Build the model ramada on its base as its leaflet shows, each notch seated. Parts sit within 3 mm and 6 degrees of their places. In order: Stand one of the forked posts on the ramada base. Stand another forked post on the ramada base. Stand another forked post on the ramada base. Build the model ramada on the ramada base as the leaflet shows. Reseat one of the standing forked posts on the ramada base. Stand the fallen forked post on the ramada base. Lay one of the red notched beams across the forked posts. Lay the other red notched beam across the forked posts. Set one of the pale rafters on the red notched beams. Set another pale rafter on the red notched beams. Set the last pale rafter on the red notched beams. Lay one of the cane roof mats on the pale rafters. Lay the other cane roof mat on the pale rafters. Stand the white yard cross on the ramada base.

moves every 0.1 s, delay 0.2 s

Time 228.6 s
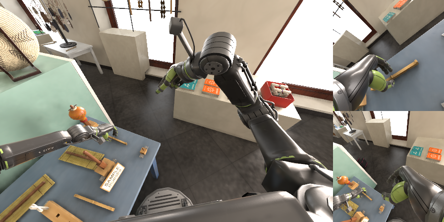C548 R497563337433574495512518598019t515523624i515571625m506543574r490540566l478539560e582576315 L418659336501600500463500407023t515472625i524434625m506434625r490460566l478461560e377570258 E492548

hold
hold
hold
hold
L501499499t500494500i500505500m500505500
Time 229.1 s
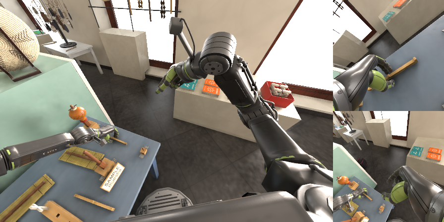C548 R497563337433574495512518598019t515523624i515571625m506543574r490540566l478539560e582576315 L418662336500600500463500407023t515473625i524434625m506434625r490460566l478461560e377571259 E492548

hold
Lt500494500i500506500m500505500
Lt500494500i500506500m500505500
Lt500495500i500506500m500505500
Lt500495500i500506500m500505500
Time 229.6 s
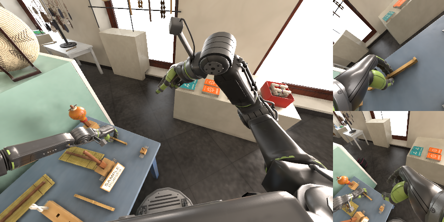C548 R497563337433574495512518598019t515523624i515571625m506543574r490540566l478539560e582576315 L418662336500600500463500407012t515466625i524440626m506439625r490460566l478461560e377571258 E492548

Lt500499500i500501500m500505500
Lt501492497i499504498m500502498r500500499
Lt502485495i498506497m500504497r500500497l501500497
Lt502480492i498509496m500506495
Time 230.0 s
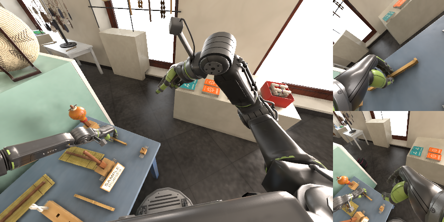C548 R497563337433574495512518598019t515523624i515571625m506543574r490540566l478539560e582576315 L418662336500600500463500407006t515465625i524443626m506444626r490460566l478461560e377571259 E492548

L501495499t502482493m500508496r500500497
L501487499r500500497l501499497e498492500
L501477500r500500497e496487498
L501469500r500500497e495484496
